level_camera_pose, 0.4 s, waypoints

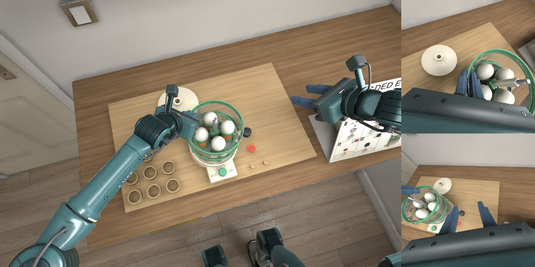R 256 524 308, -44 70 57, 79 0 61, 44. L -41 620 297, 35 76 55, 87 -5 -48, 7. Base. Camera 1682, -2 93 36, 100 2 0
R564631327456570557579500561044 L490655324535576555587495452007 B500500500

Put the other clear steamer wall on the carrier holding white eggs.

L490655324535576555587495452000
